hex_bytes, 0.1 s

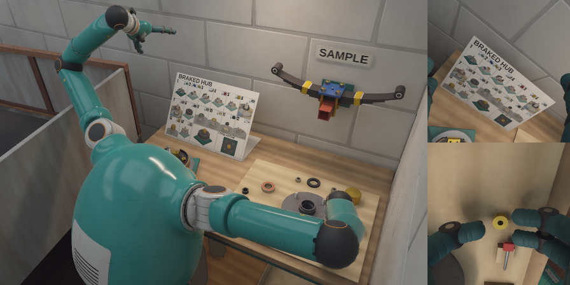R 320 990 692, 0 100 0, -33 0 -94, 24, tips 0 -21 129, 12 20 131, -12 20 131. L -236 502 1296, 34 61 71, 90 -43 -7, 126, tips 0 75 145, 12 -74 147, -12 -74 147. Base. Camera 1010, -2 61 79, 100 4 0

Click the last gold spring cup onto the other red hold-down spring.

8057FA838800800800CF4800800800800800800800800800800800800800800800000800800800800800800800800800800800800
